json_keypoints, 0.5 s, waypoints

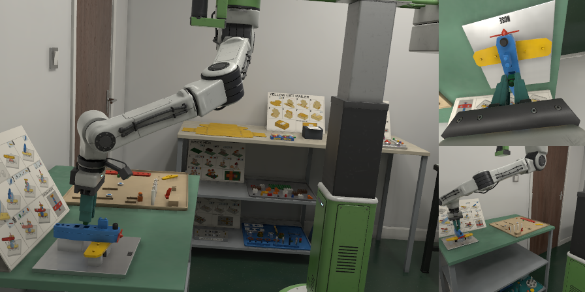R 677 433 109, 9 -8 -99, 2 100 -8, 15. Base. Camera 383 1546 528, -2 -98 -20, -100 0 7
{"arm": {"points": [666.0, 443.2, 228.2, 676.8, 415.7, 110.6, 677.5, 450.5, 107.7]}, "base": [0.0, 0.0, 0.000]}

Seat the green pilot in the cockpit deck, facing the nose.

{"arm": {"points": [656.6, 453.1, 217.7, 675.4, 426.2, 101.8, 675.7, 446.0, 99.0]}, "base": [-0.1, 0.0, 0.000]}
